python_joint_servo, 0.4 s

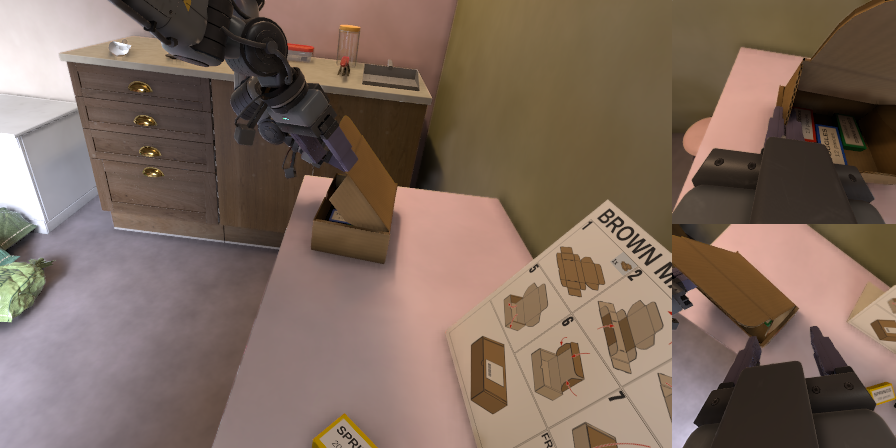R joints -19 58 -69 128 33 -34 -2, 189 -152 219, 52 34 -79, 75 -63 22, 72. L joints -32 6 -43 70 48 26 20, 210 100 96, 94 -3 -35, -3 -100 1, 6. Torso joints 699. Base. Camera 281 -773 474, -10 85 -52, 98 17 10
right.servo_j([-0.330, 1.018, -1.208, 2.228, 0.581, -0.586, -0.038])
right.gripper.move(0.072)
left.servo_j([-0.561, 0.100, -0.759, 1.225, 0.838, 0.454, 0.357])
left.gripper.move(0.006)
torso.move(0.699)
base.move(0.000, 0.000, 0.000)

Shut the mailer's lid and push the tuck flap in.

right.servo_j([0.033, 1.077, -1.163, 2.294, -0.252, -0.765, 0.413])
left.servo_j([-0.561, 0.098, -0.758, 1.223, 0.840, 0.455, 0.356])
left.gripper.move(0.000)
